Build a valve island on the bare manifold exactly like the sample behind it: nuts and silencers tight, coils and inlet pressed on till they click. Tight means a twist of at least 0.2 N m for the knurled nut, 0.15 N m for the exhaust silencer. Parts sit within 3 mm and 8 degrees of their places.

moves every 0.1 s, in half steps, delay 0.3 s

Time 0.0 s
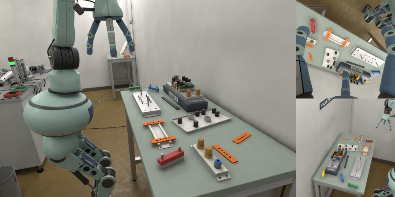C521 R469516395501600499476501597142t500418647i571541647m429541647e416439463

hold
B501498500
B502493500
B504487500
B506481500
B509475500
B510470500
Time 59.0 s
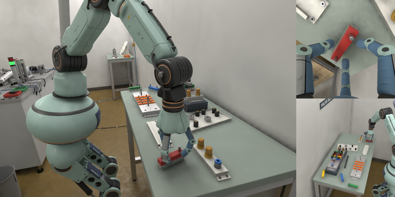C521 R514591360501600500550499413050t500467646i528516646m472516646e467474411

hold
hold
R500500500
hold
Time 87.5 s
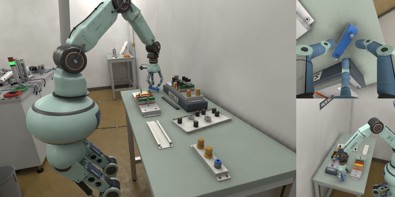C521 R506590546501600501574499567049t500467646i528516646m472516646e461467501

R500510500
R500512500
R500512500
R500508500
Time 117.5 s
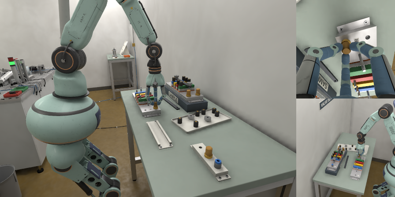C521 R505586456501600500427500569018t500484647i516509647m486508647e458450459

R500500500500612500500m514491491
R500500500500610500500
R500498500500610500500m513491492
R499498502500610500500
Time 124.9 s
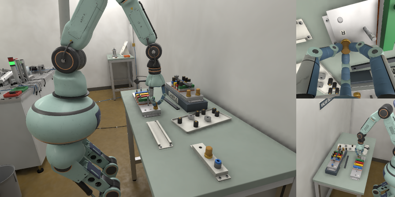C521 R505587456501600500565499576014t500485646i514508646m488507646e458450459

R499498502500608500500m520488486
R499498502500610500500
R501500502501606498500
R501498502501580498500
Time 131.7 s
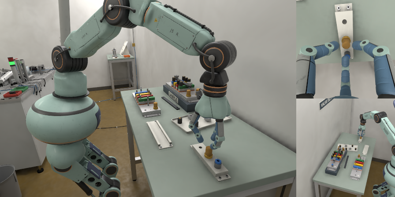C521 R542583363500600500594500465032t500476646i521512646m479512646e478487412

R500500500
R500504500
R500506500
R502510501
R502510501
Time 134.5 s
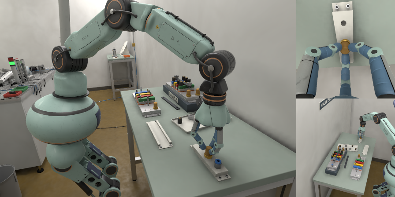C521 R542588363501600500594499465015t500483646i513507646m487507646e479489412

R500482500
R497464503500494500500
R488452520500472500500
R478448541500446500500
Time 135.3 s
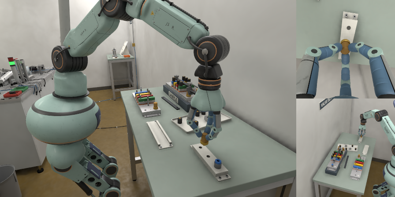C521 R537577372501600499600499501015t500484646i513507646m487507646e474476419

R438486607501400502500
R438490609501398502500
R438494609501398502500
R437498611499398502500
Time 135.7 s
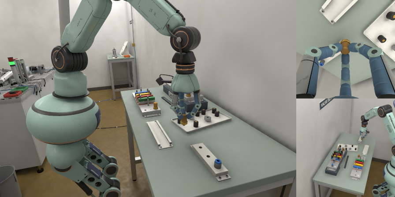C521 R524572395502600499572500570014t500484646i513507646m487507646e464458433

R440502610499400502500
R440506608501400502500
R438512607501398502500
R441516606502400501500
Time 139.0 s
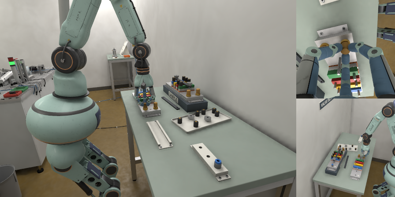C521 R492586453501600500419501559014t500484646i513507646m487507646e451446458

R502500501500616500500
R502500501500616500500
R500500500500616500500i485492491m513490491
R500500500500614500500
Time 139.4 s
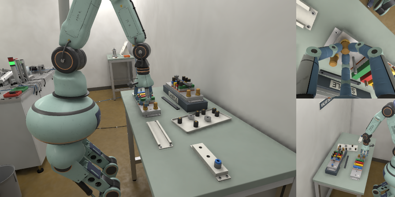C521 R492586453501600500489500599014t500484646i513507646m488507646e451446458

R500500500500614500500
R502500501500612500500
R502500501500616500500
R500500500500616500500
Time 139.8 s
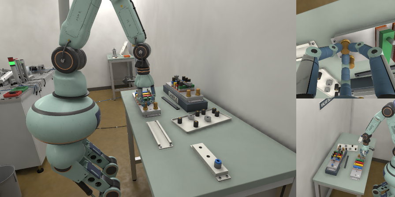C521 R492586453501600499569500573014t500484646i513507646m487507646e451446458

R500500500500614500500
R500500500500614500500
R500500500500614500500
R500500500501614498500
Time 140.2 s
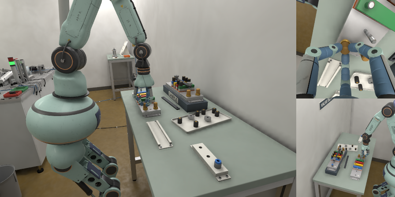C521 R492586453500600500600500495014t500484646i513507646m487507646e451446458

R500500500501614498500
R500500500500616500500
R500500500500616500500
R499500502500616500500
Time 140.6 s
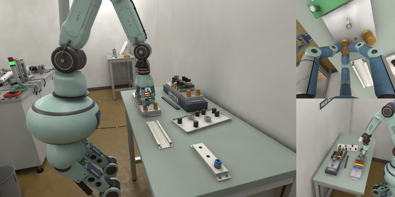C521 R492586452501600500561499421014t500484646i513507646m487507646e451446458

R499500502500614500500
R499500502500614500500
R499500502500614500500
R499500502500614500500
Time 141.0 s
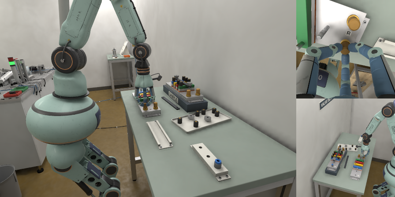C521 R492586452501600500479500402014t500484645i513507646m487507646e451446458

R499500502500614500500
R499500502500606500500
R500500500500568500500
R500500500500524500500
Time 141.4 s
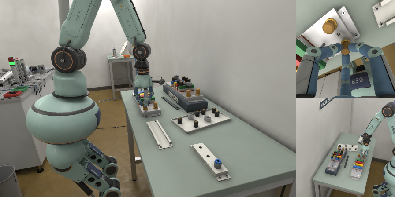C521 R492586452501600500412501452014t500484645i513507646m487507646e451446458

hold
hold
R500500500500498500500t500509496i488494494m510492494
R500500500500496500500t500503499i496498498m503497498
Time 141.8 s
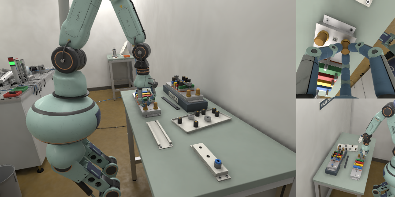C521 R492586452501600500400501491014t500484645i513507646m487507646e451446458

R500500500500492500500t500499500i501500500m499501500
R502500501500490500500t500497500i503501500m498502500
R502496501500480500500i502501500m498501500
R501494502500462500500
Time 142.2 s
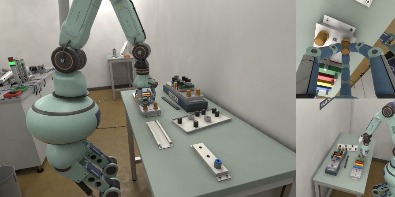C521 R492586452501600500401501489016t500484646i514508646m486508646e451446458

R499490502500430500500
R500490500500400500500t500501500
R500494500500388500500t500501500i501501500m499501500
R500498500500388500500t500499500i502501500m498501500
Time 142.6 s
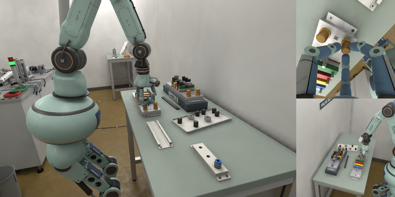C521 R492585453501600500406501467021t500481646i516509646m484509646e450446458

R500500500500386500500
R500500500500386500500t500498501
R500500500500386500500
R500500500500386500500i501501500m499501500
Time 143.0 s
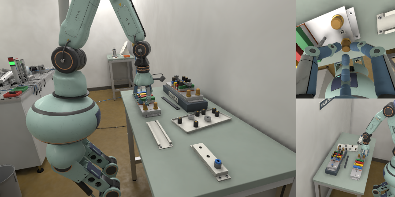C521 R492584453501600500461501408022t500481646i517509646m483510646e449445458

R500500500500386500500t500499500
R500500500500388500500
R500500500500386500500
R500500500500386500500
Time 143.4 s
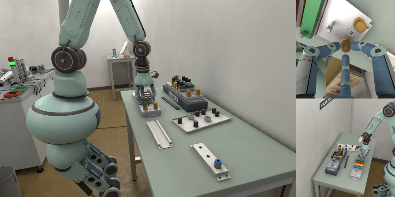C521 R492584453501600500544500410025t500480647i518510646m482510646e449445458

R500500500500388500500
R501500498500386500500
R501500498500388500500
R502500501500386500500
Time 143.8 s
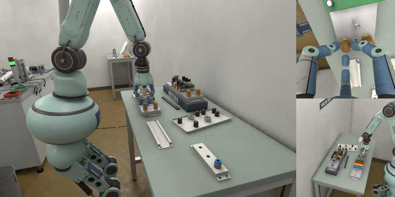C521 R492584453501600500597499475027t500479646i519511646m482511646e449445458

R502500501500386500500
R500500500500384500500
R500500500500386500500
R500500500498388499500
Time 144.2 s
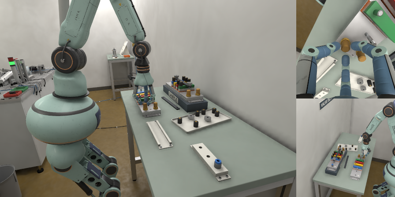C521 R492584453501600500583499556027t500479646i519511646m482511646e449445458

R500500500498386499500
R500500500500386500500
R500500500500386500500
R500502500500386500500
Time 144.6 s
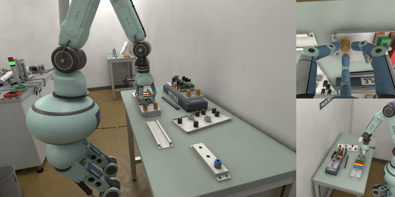C521 R492584453501600500511500599027t500479646i519511646m482511646e449445458

R500508500500386500500
R500514500500394500500
R500510500500434500500
R498502499500478500500
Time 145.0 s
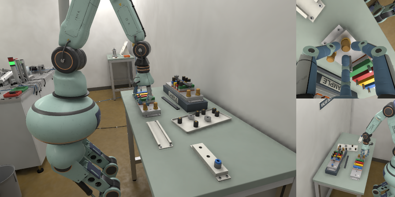C521 R492584453501600500432501573027t500479646i519511646m482511646e450446458

R498500499
hold
Rt500505500i496498500m504498500
R500500500500502500500
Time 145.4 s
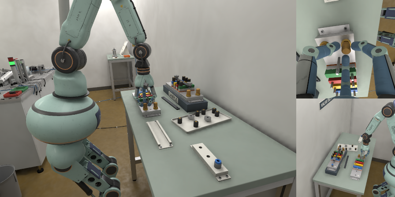C521 R492586453501600500408501540027t500479646i519511646m482511646e451446458

R500500500500506500500t500505500
R500500500500512500500t500505500i496498500m504498500
R500500500500524500500t500500499i496498500m504498500
R499500502500560500500t500499500i501500500
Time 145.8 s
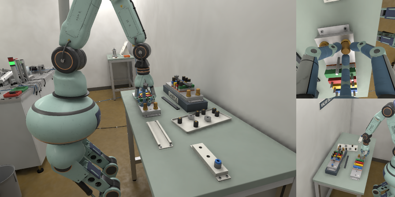C521 R492586453501600500409501542019t500483647i515509646m485509646e451446458

R499500502500596500500t500505498i494497497m505496497
R500500500500612500500t500512496i488494494m509493494
R501500498500616500500t500516493i483491491m514490491
R500500500500618500500
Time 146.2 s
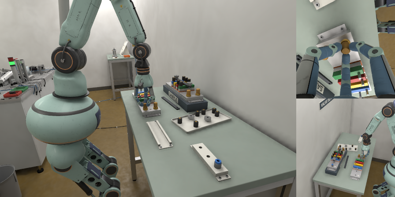C521 R492586453501600500436501577017t500483647i515508647m487508647e451446458

R500500500500614500500i485491491
R500500500500616500500t500513493m513490491
R499500502500616500500
R499500502500616500500
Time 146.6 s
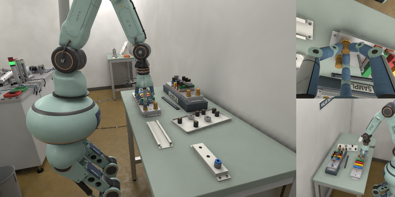C521 R492586452501600500517500598014t500485647i513508646m488508646e451446458

R499500502500616500500
R499500502502616501500
R500500500502618501500
R500500500500616500500
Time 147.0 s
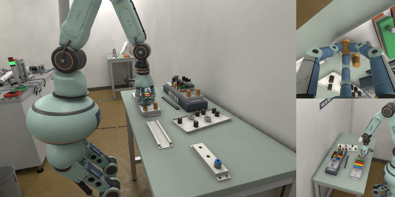C521 R492586452501600499586500550014t500485646i513508646m488508646e451446458

R499500502500618500500
R499500502500614500500
R499500502500614500500i487490492m513489492
R501500502500618500500
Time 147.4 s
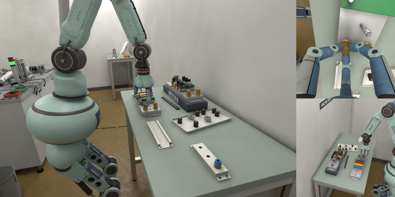C521 R492586452501600500594499465014t500485646i513508646m487508646e451446458

R502498501500618500500
R500500500500614500500
R501500502501616498500
R501498502500616500500
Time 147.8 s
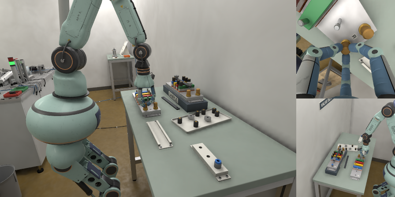C521 R492586452500600500534500406014t500485646i513508646m487508646e451447458

R502500501500618500500
R502500501498614499500
R502500501498616499500
R502500501500614500500m512488491
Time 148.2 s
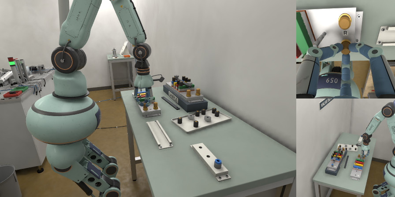C521 R492586453501600501449501414014t500485646i513508646m487508646e451447458

R502500501500608500500
R500500500500570500500
hold
R502500501500504500500
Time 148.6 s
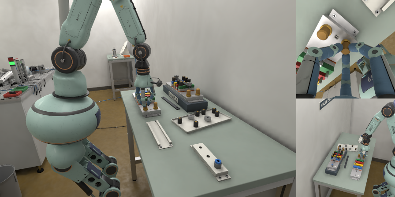C521 R492586453501600500402501481014t500485646i513508646m488508646e451447458

hold
hold
R502498501500496500500t500510496i490492494m509491494
R502498501500494500500t500503498i496497498m503497498
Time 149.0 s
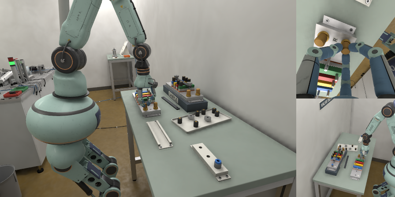C521 R492586453501600500400501492014t500485646i513508646m488508646e451447458

R502500501500494500500t500499500i501500500m499501500
R500500500500490500500t500497500i503501500m497502500
R500496500500478500500t500496500i503501500
R500494500500462500500m498501500
